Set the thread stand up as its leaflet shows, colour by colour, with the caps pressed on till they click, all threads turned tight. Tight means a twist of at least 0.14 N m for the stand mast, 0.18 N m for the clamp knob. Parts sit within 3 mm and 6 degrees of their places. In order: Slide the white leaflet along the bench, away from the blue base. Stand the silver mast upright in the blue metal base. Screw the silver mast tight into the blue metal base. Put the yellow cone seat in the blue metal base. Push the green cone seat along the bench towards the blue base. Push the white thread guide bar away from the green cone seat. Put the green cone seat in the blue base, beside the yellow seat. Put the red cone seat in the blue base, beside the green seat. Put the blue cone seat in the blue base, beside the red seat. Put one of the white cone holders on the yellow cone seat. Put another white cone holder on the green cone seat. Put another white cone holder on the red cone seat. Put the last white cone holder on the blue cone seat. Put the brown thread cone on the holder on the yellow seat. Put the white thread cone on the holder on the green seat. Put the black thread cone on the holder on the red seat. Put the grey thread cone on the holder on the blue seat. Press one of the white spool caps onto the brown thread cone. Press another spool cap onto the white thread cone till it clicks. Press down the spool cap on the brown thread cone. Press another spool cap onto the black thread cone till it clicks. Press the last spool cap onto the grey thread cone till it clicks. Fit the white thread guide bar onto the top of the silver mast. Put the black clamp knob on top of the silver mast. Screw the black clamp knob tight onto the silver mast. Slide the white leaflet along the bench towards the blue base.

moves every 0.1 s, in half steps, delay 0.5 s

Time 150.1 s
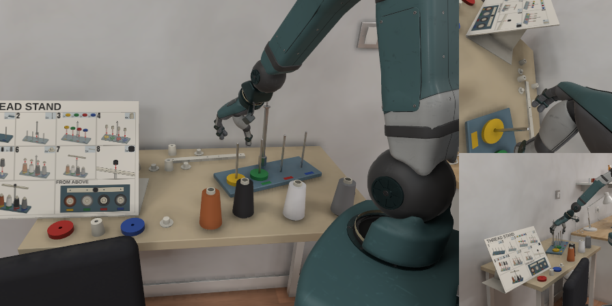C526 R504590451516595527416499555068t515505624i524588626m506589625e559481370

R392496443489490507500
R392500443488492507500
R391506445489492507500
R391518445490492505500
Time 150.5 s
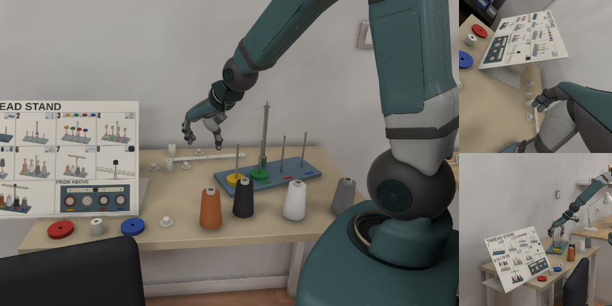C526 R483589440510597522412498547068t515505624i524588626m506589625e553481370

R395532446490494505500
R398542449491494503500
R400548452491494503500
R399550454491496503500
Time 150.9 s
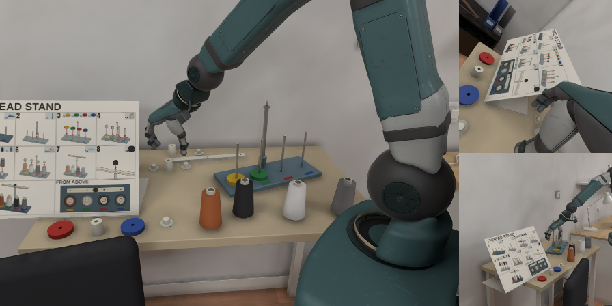C526 R462589429505599515409498541068t515505624i524588626m506589625e544484371

R399550454491496503500
R399548454493494502500
R399550454493494502500
R398550455495496503500
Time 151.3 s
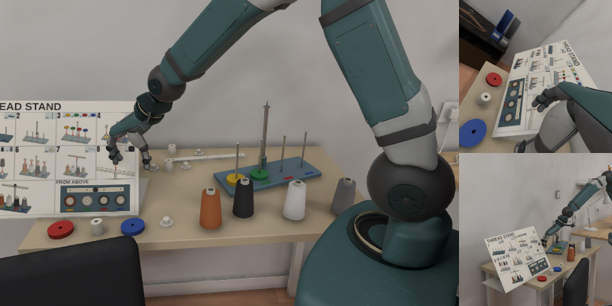C526 R441596419502600508407499537068t515505624i524588626m506589625e530491374

R411554463495496503500
R429558471497496503500
R454556480
R474548488
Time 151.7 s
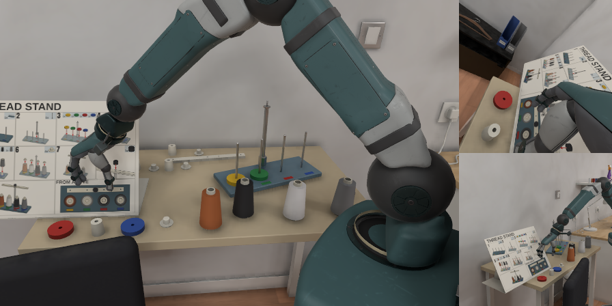C526 R421606409501600503406500534068t515505624i524588626m506589625e515502375

R489532495499500502500
hold
R500504500
hold
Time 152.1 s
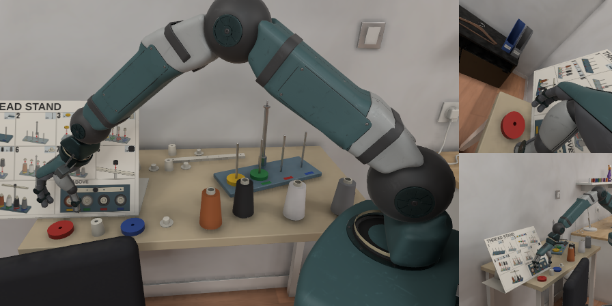C526 R406617403501600500405500531068t515505624i524588626m506589625e504515374

hold
hold
R501514502
R501528502
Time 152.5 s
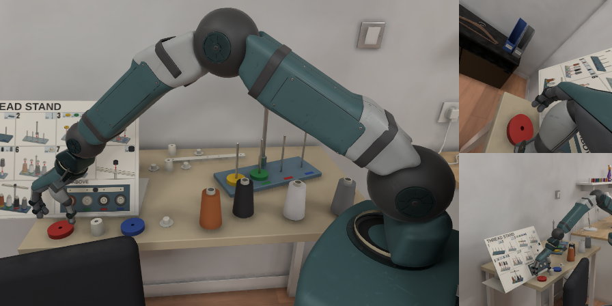C526 R404621403500600500405500531068t515505624i524588626m506589625e502518375

R501536504
R501534502t500506500i500496500m500495500
R501530502
R500522500t500506500i500496500m500495500
R500512500t500505500i500496500m500495500
Rt500504500i500496500m500495500
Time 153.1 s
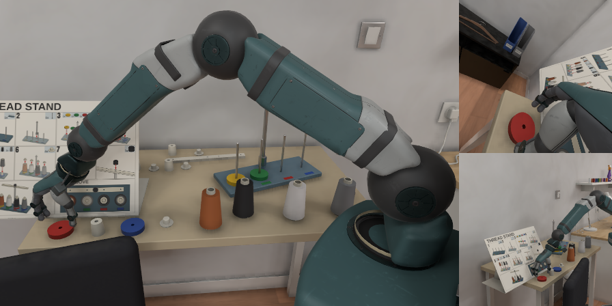C526 R405625403500600500405500531068t515505624i524588626m506589625e501521375

Rt500504500i500495500m500495500
R500502500t500499500i500495500m500495500
Ri500499500m500500499
Rt500504500m500499500
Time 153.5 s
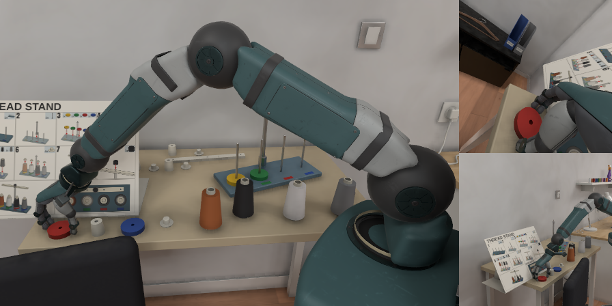C526 R405630403500600500405500531058t515511624i524584626m506583625e499523376

Rt501510499i500498499m500498499
Rm500496499
R500498500i500496499m500495499
R504480501
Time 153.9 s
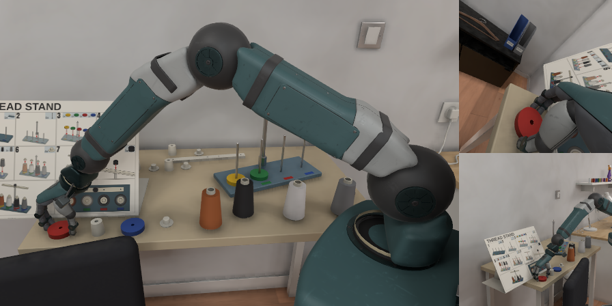C526 R404630403500600500405499531053t515512624i524579626m506580626e499523376

R511458505500502500500i499496500
R528436517500504500500
R550424527500508500500
R571422535500510500500
R584428539500512500500
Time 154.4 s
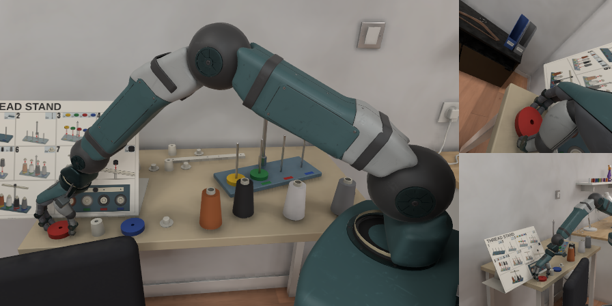C526 R405629403500600500405500531051t516514624i524580625m506580625e500522376

R587432544501512498500
R586434546501514498500
R588434547499514498500
R591434546501516498500
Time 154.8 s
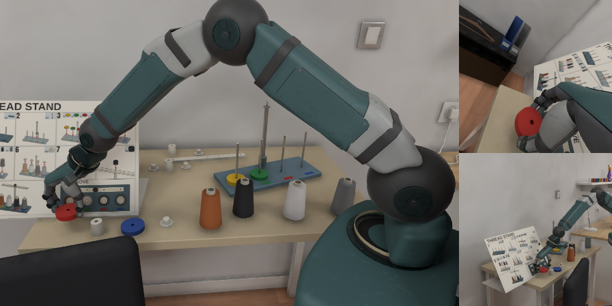C526 R414615408499600500407499536051t516514624i524580625m506579625e509510376

R590432547501516498500
R588434547501516498500t499508500
R590436547501516498500
R594442551501518498500
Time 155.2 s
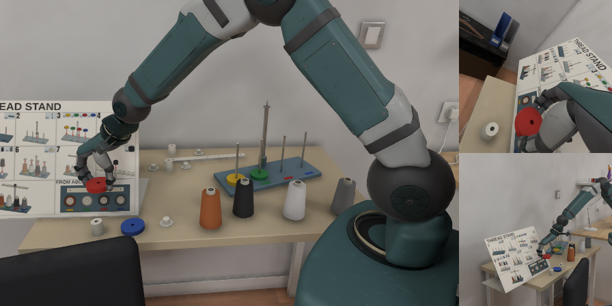C526 R432601416499600500410499544051t516514624i524580625m506579625e523496376

R599454554501520498500
R603468555499522498500
R606476556499524498500
R606478558500524500500
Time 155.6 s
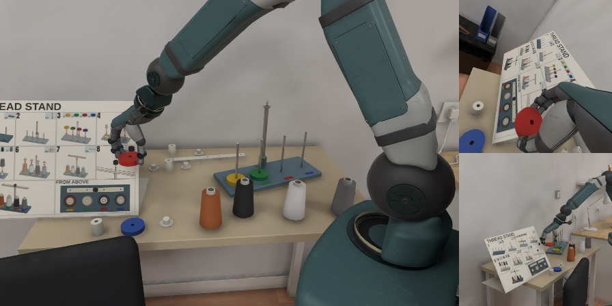C526 R449588425499600500416499554051t515514624i524579625m506579625e538487373

R608478559500524500500
R608478559501526498500
R610480559501526498500
R610480559501526498500
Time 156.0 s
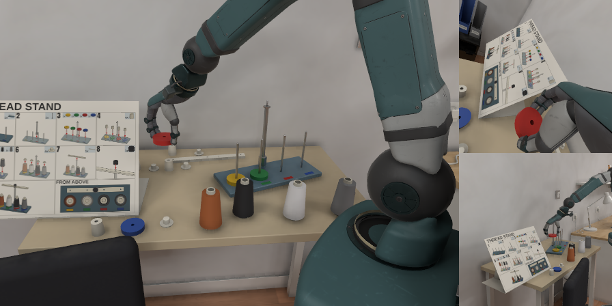C526 R469580435500600500425500566051t515514625i524579625m506579625e551482370

R610480559501528498500
R610480559501528498500
R612480560501528498500
R611480562501528498500
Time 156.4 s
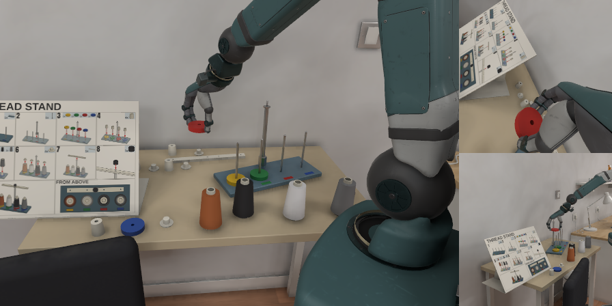C526 R490576446499600500438500578051t515514625i524579625m506579625e560480366

R612480560501528498500
R610482559501528498500
R608490559501526498500
R603508555501526498500
